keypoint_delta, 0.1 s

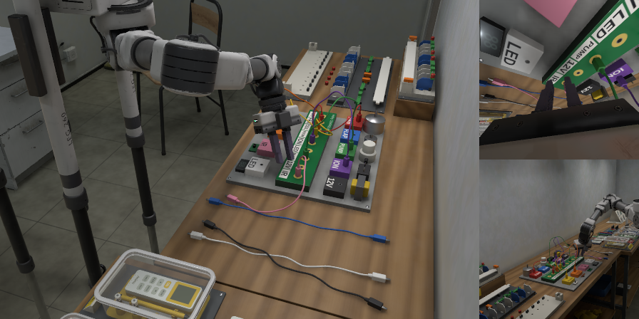R 111 614 941, 22 89 -41, 88 0 47, 22. Base. Camera 677, 0 55 83, 100 0 0

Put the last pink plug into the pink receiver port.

R493489458480520546477520551
